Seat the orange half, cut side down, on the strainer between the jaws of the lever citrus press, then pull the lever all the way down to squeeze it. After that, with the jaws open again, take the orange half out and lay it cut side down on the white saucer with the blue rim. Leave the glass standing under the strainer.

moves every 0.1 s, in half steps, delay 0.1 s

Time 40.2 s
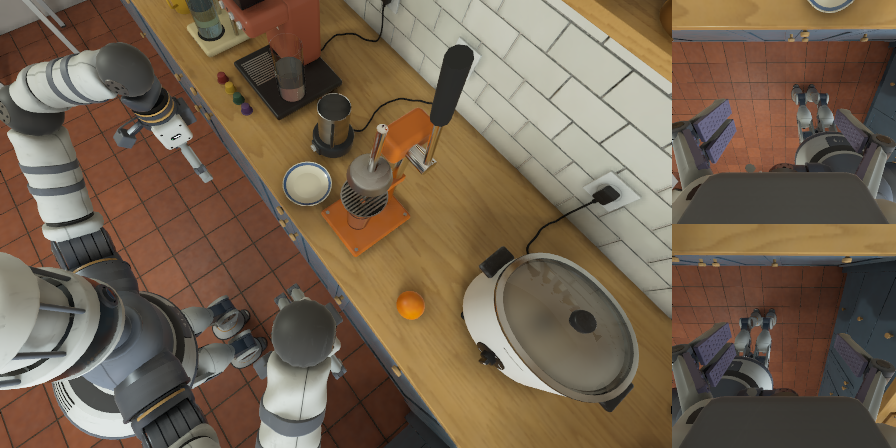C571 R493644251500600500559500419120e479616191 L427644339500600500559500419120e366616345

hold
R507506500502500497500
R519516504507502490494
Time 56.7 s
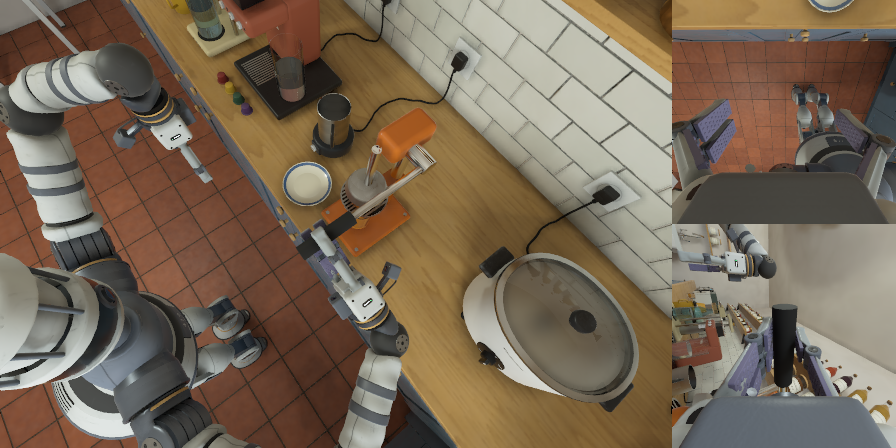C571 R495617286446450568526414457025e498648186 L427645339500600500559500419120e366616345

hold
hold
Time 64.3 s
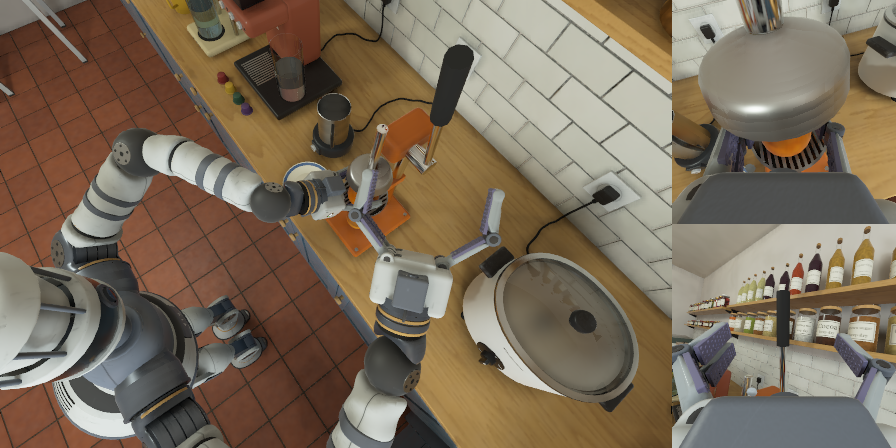C571 R527574290514449585595484475120e488627186 L520649324580549536535511407063e413626329

L429492527500506500500
L411498535500508500500e418492566
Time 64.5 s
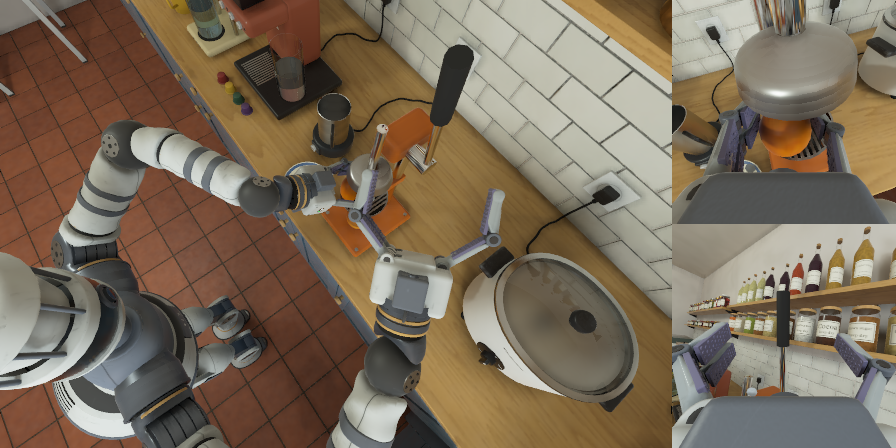C571 R527573290514449585595484475120e488627186 L514647326580548535534511407063e408624332

L406504538499508502500e412502567
L414526544499508502500e415518567
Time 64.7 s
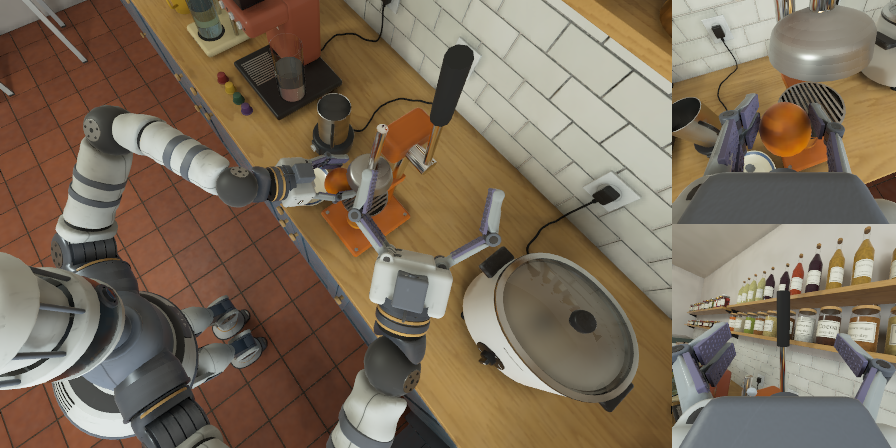C571 R527573290514449585595484475120e488627186 L505647329582548533531511406063e400623339

L429556547500510503500
L451580551500512503500
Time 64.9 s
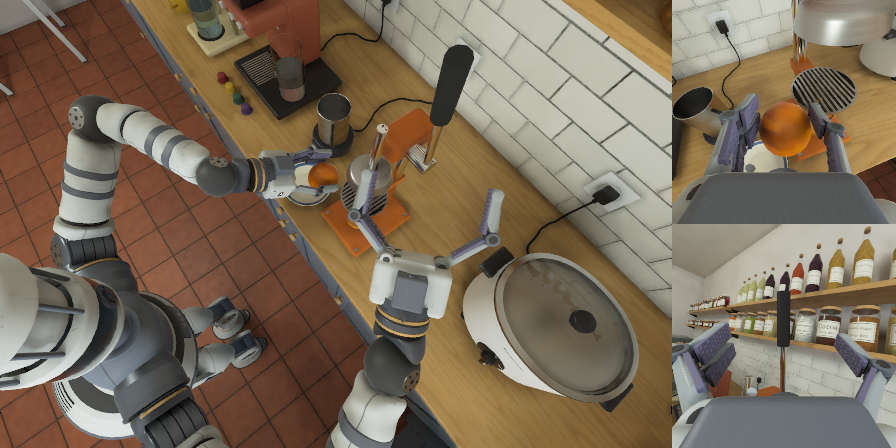C571 R527573290514449585595484475120e488627186 L496650334583548530528511405063e391624346

L467592550499512502500
L475598549499512502500
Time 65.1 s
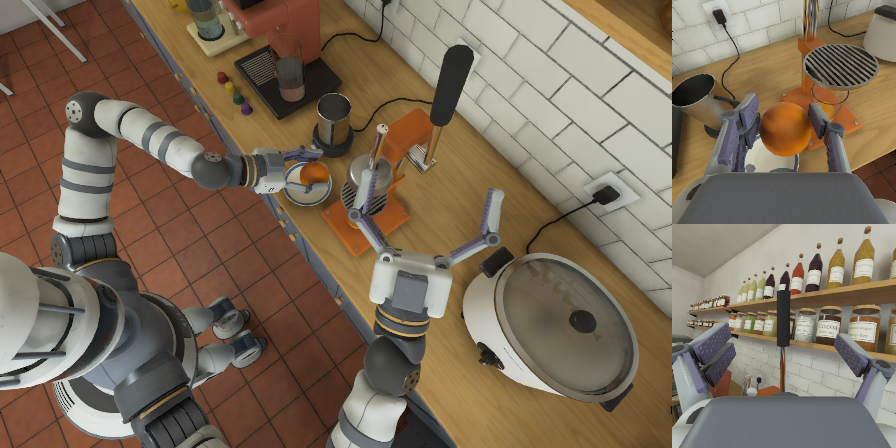C571 R527573290514449585595484475120e488627186 L492659339584548526524512404063e384628352

L476598544499512502500
L479594539500510500500
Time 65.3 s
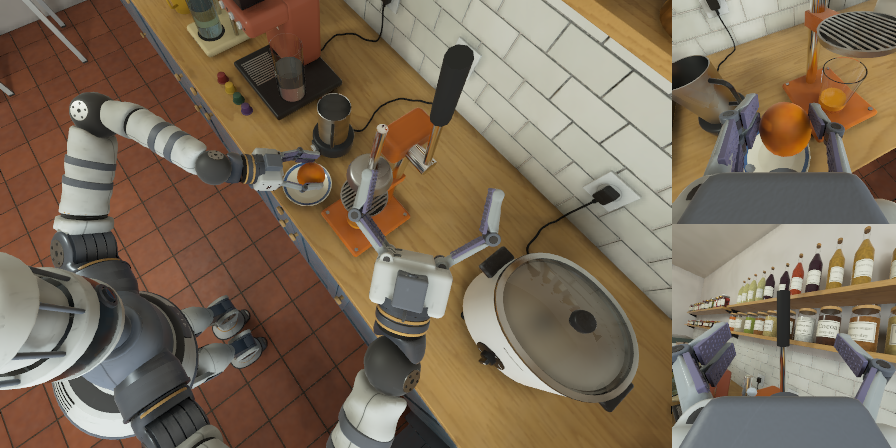C571 R527573290514449585595484475120e488627186 L489669344585548522519511403063e380634357

L482588532500508500500e477558528
L488568521e487544518
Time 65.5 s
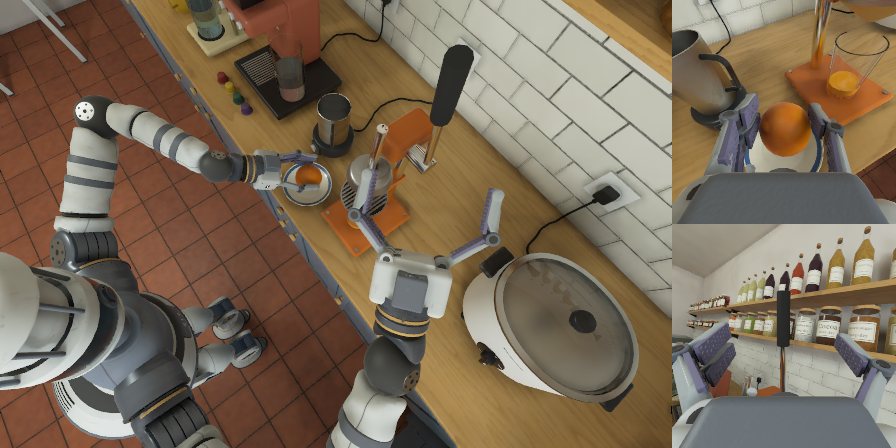C571 R527573290514449585595484475120e488627186 L487678348585548520516511402063e376640360

L492546511e494530508
L496522505e499514504
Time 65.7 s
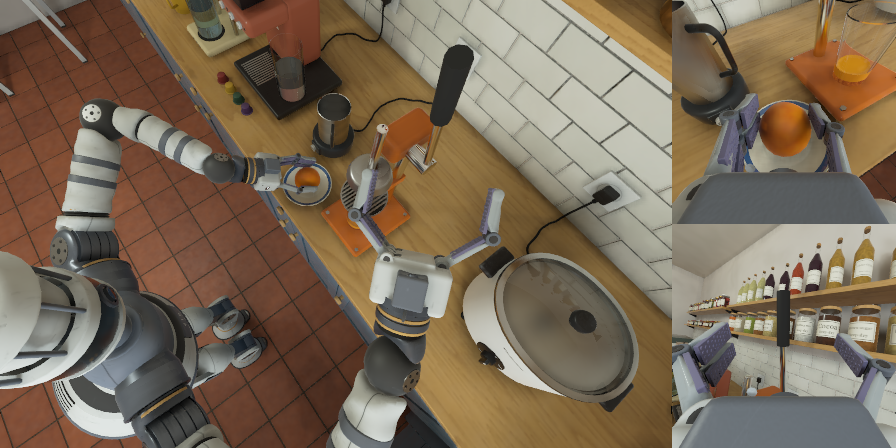C571 R527574290514449585595484475120e488627186 L486685349586548518515511402063e375646363

Le499504502
hold
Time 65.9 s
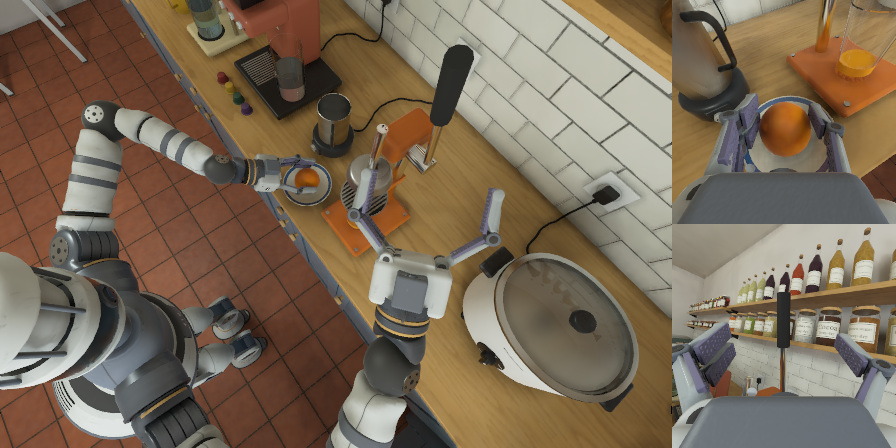C571 R527573290514449585595484475120e488627186 L486687350586548518515511402063e374647363

hold
hold
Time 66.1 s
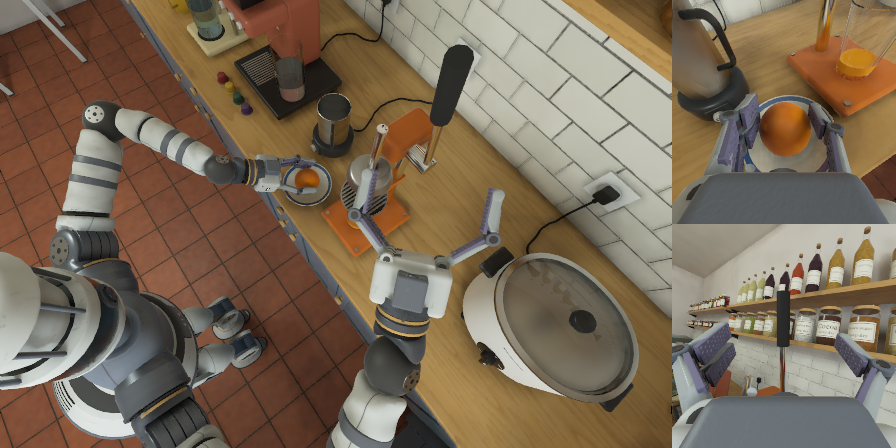C571 R527573290514449585595484475120e488627186 L486687350586548518515511402063e374648363

L500510500
L500522500
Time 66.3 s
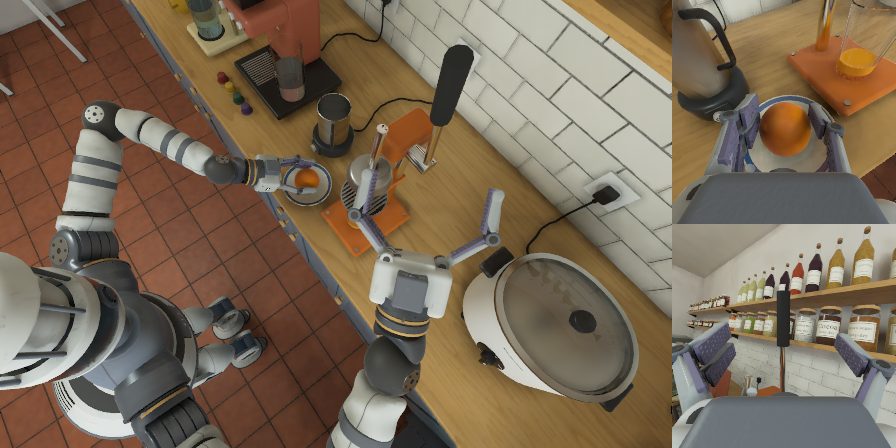C571 R527573290514449585595484475120e488627186 L486687350586548518515511402063e374648363

L500528500
L500524500500500500513
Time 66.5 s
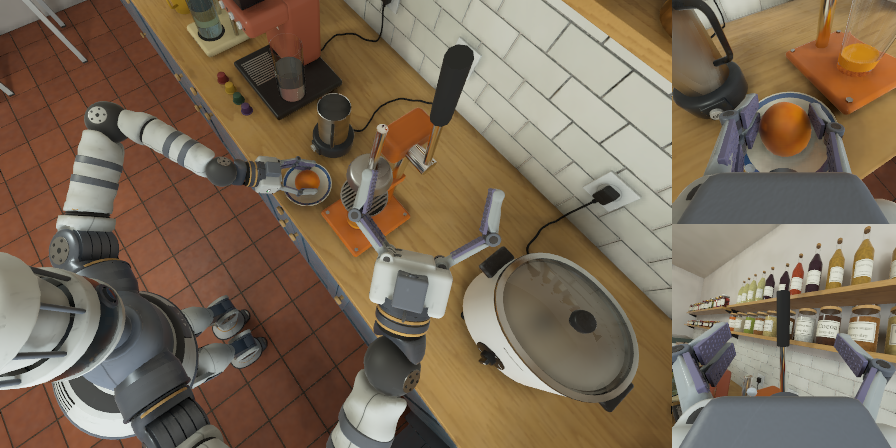C571 R527573290514449585595484475120e488627186 L486690350586548518515511402063e375649363

L500514500
hold
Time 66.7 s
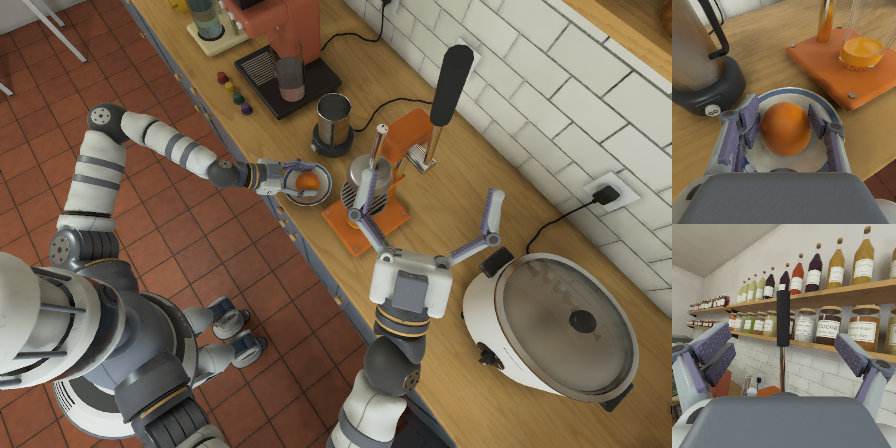C571 R527573290514449585595484475120e488627186 L486692350586548518515511402063e375650364

hold
hold
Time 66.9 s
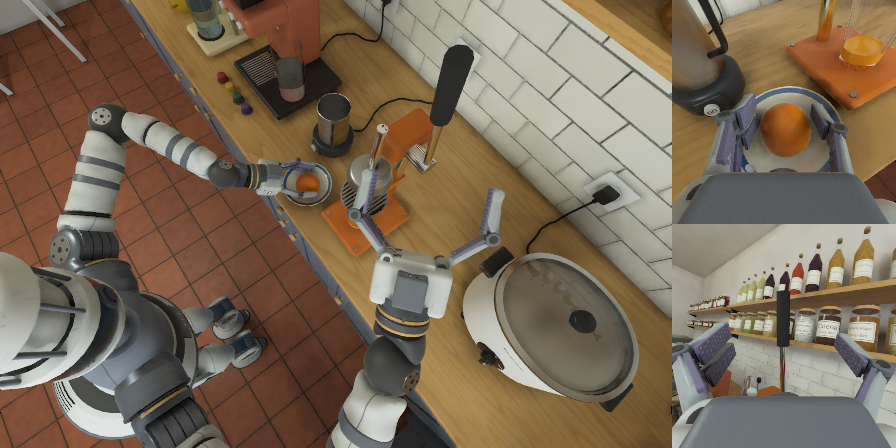C571 R527573290514449585595484475120e488627186 L486692350586548518515511402075e375651364

L500502500
hold
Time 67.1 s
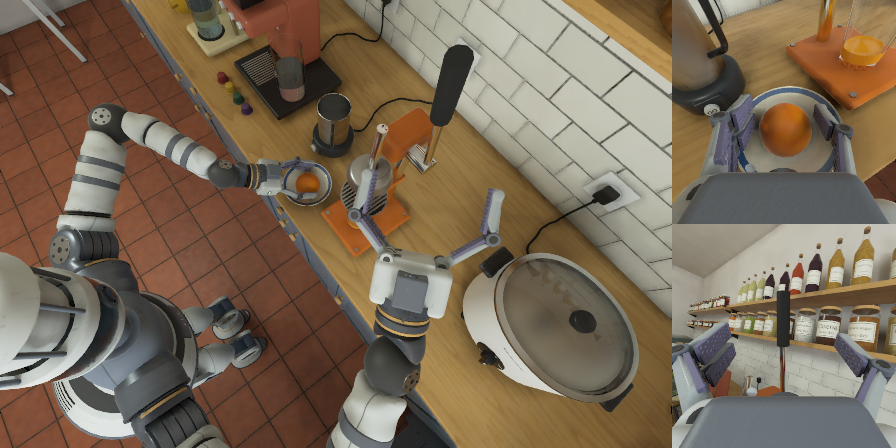C571 R527573290514449585595484475120e488627186 L486692350586548518515511402076e375651364

hold
hold
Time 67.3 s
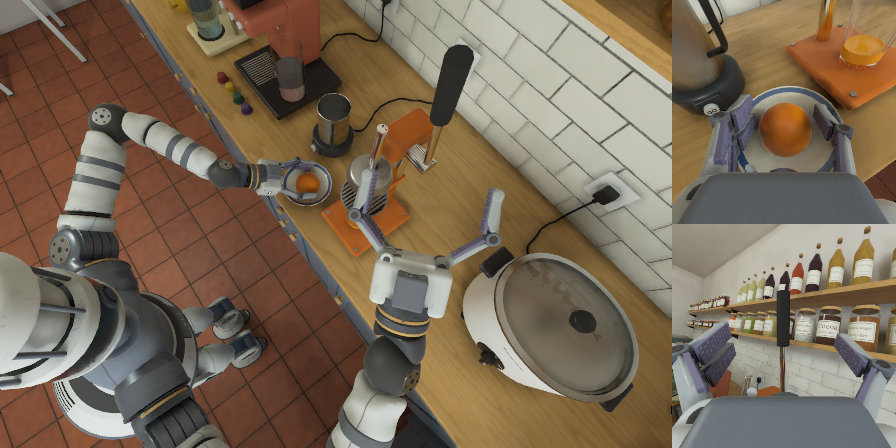C571 R527573290514449585595484475120e488627186 L486692350586548518515511402076e375651364

L494480498500500500505
L484460496500500500520
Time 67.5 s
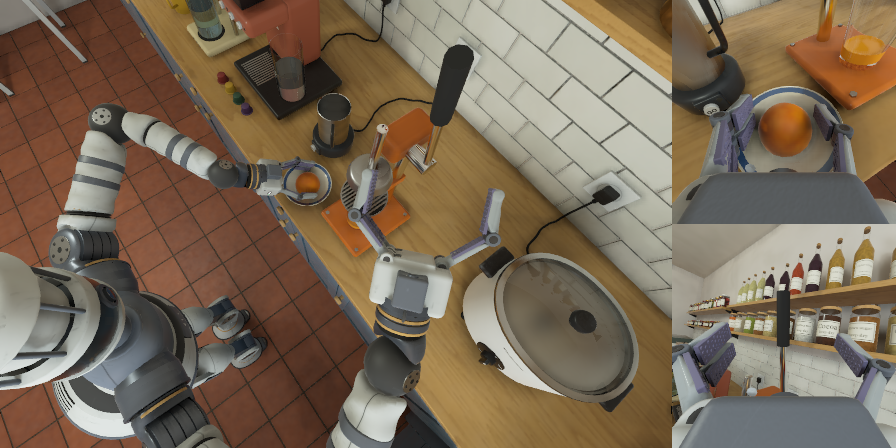C571 R527573290514449585595484475120e488627186 L486692350585549518515511402076e375651364

L466444493
L451438489500500500537
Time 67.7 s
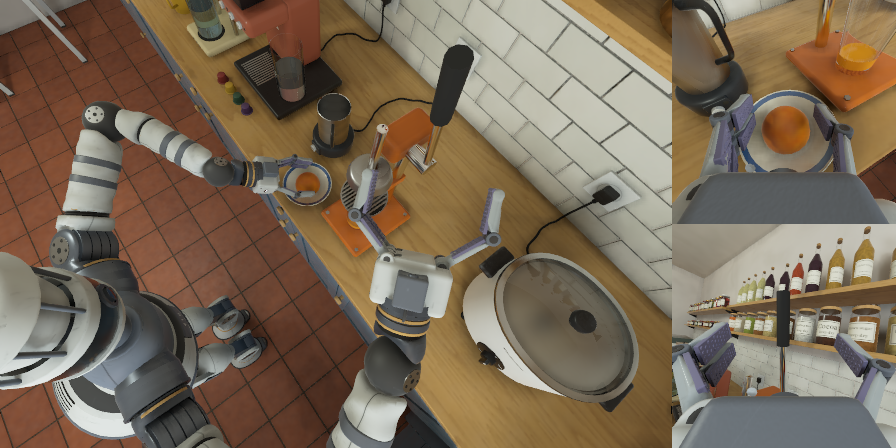C571 R527573290514449585595484475120e488627186 L484687349586548519515511402076e373649364

L442434488
L441438487500500500540
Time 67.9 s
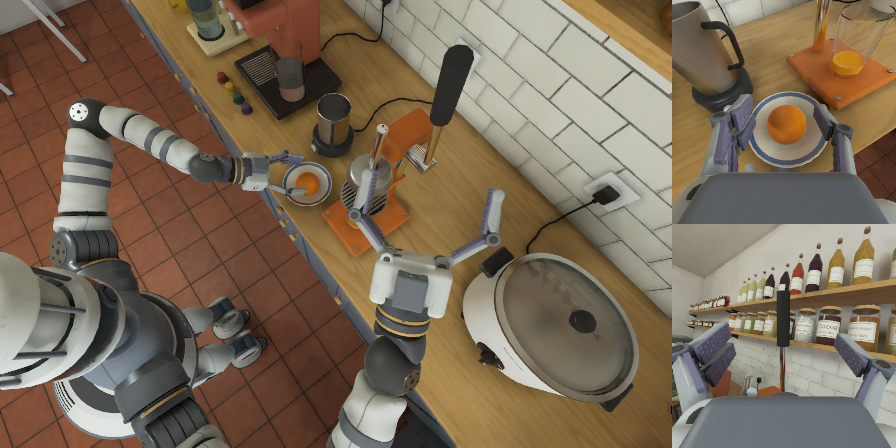C571 R527573290514449585595484475120e488627186 L478680348586548519515511402076e368646363

L451452489499500502540
L469468492499500502540
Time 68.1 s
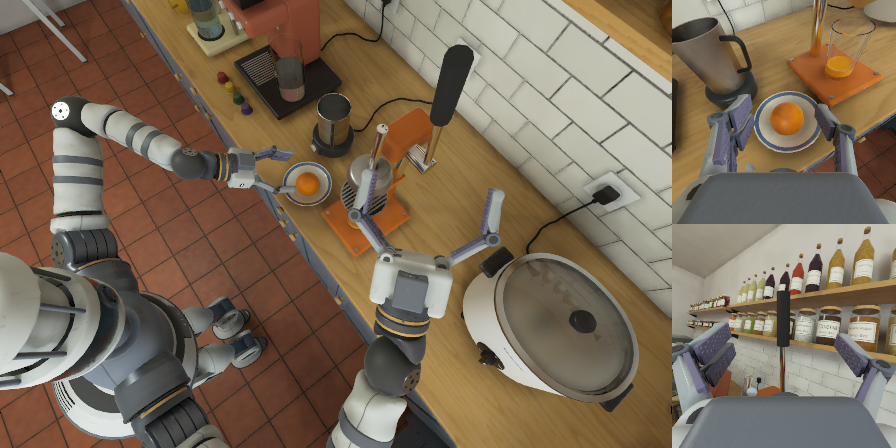C571 R527573290514449585595484475120e488627186 L472674347586548519515511402087e362644362

L485484497502500501523
hold
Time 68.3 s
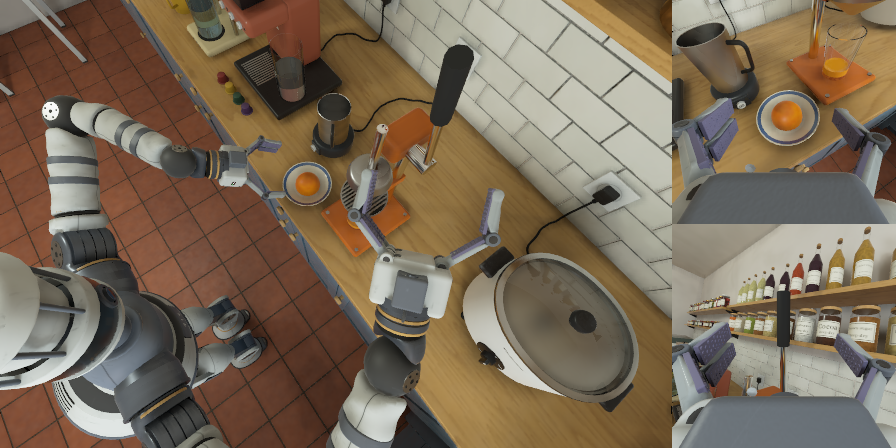C571 R527573290514449585595484475120e488627186 L469671346585549519515511402116e358643362

L500498500500500500500
hold
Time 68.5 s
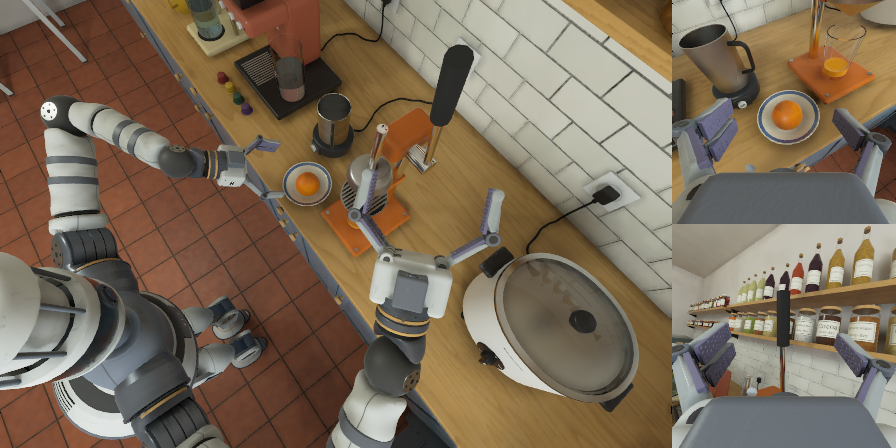C571 R527573290514449585595484475120e488627186 L469671346585548519515512402116e357642362

hold
hold
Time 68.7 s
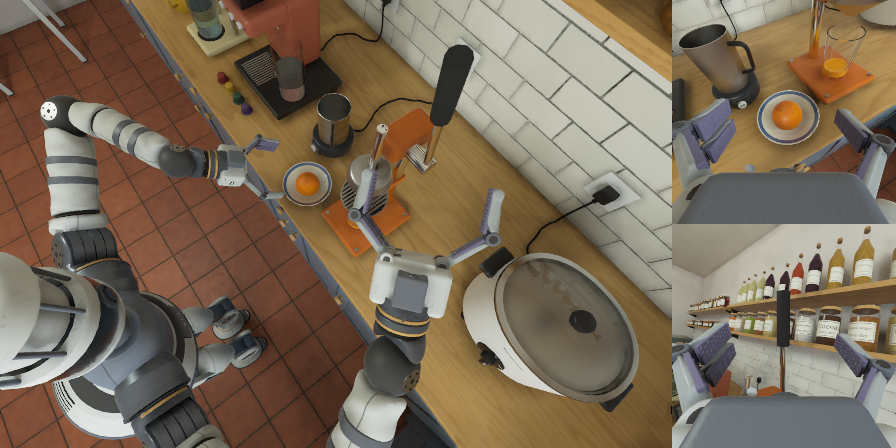C571 R527573290514449585595484475120e488627186 L469671346585549519515511402120e357642362

hold
hold
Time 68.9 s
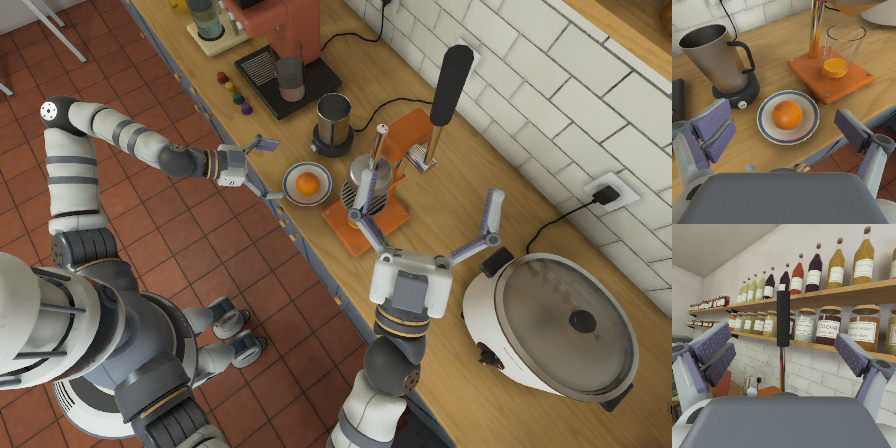C571 R527573290514449585595484475120e488627186 L469671346585549519515511402120e357642362

hold
hold
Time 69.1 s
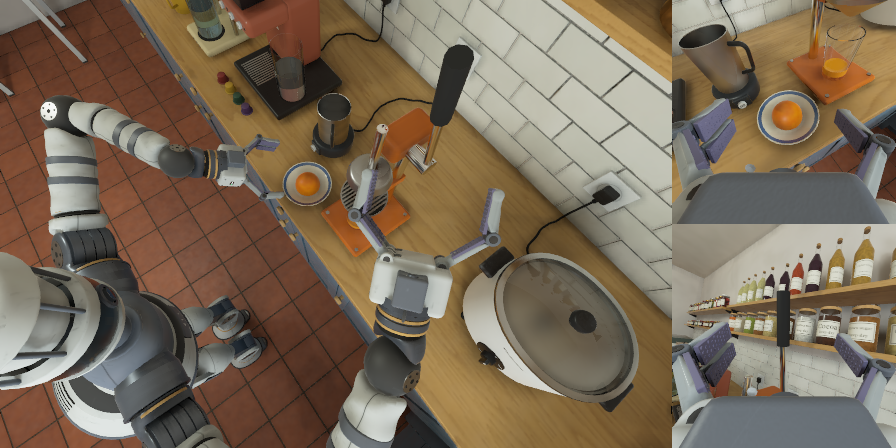C571 R527573290514449585595484475120e488627186 L469671346585549519515511402120e357642362

hold
hold
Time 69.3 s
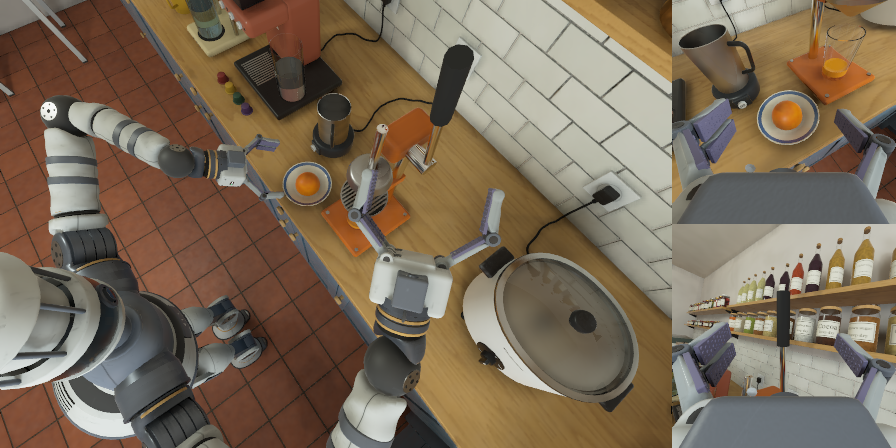C571 R527573290514449585595484475120e488627186 L469671346585549519515511402120e357642362

hold
hold
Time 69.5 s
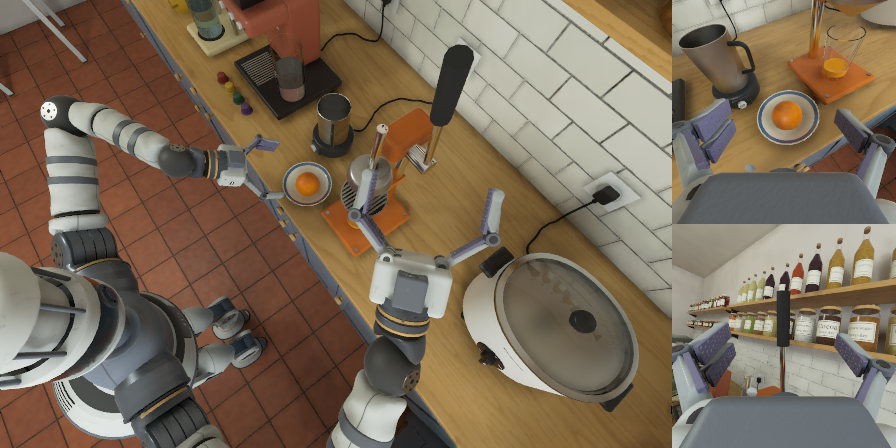C571 R527573290514449585595484475120e488627186 L469671346585549519515511402120e357642362

hold
hold
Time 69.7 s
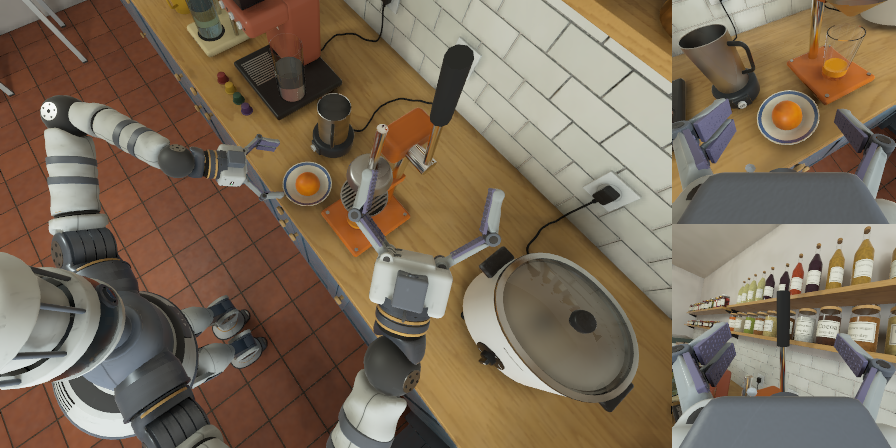C571 R527573290514449585595484475120e488627186 L469671346585549519515511402120e357642362

hold
hold
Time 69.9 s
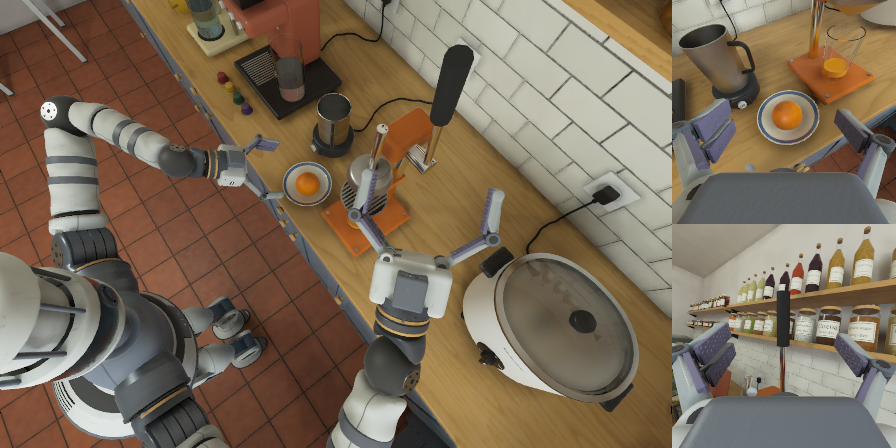C571 R527573290514449585595484475120e488627186 L469671346585549519515511402120e357642362

hold
hold
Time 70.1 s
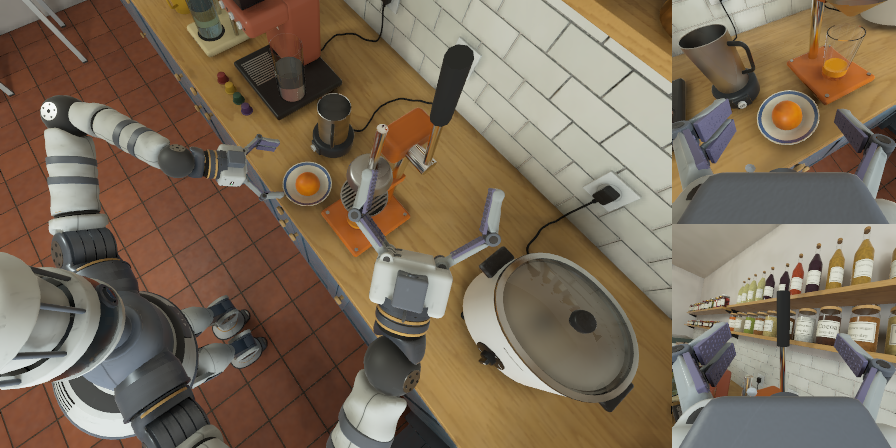C571 R527573290514449585595484475120e488627186 L469671346585549519515511402120e357642362

done
